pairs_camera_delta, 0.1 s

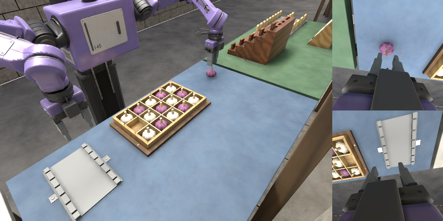R -260 54 579, 5 75 66, -69 50 -52, 60. L 240 -255 1023, 5 75 66, -69 50 -52, 32. Base. Camera 582, -5 -75 -66

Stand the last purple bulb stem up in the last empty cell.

R: position x=+0 y=+0 z=+0 rotation rx=-0.1 ry=+0.0 rz=+0.0 | L: position x=+3 y=+2 z=+5 rotation rx=+0.2 ry=+0.2 rz=-0.2 | base forward=+0 left=+0 turn_left=+0.0
